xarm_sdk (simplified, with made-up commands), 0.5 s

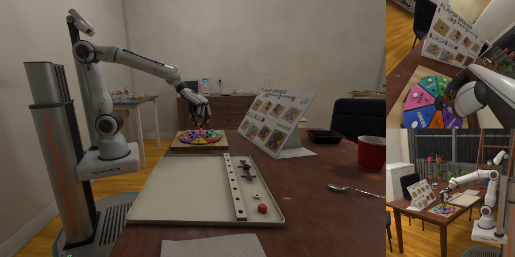R 520 -128 99, 0 0 -100, 79 -61 0, 15, tips 21 48 176, 34 84 178, 9 84 178, -14 61 79, -31 60 72. Base. Camera 214 -1045 336, 27 93 -26, 96 -29 -4
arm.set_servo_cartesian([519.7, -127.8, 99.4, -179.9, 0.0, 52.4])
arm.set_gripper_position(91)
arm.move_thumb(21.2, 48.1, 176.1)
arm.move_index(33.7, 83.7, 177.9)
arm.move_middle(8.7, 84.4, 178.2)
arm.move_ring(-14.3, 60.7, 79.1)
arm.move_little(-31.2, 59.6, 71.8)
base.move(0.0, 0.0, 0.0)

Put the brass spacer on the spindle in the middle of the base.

arm.set_servo_cartesian([520.0, -127.4, 70.8, -179.9, 0.0, 52.5])
arm.set_gripper_position(2)
arm.move_thumb(22.5, 60.4, 172.8)
arm.move_index(32.6, 77.7, 176.1)
arm.move_middle(8.2, 78.0, 175.1)
arm.move_ring(-14.8, 60.5, 79.4)
arm.move_little(-30.6, 59.5, 71.9)
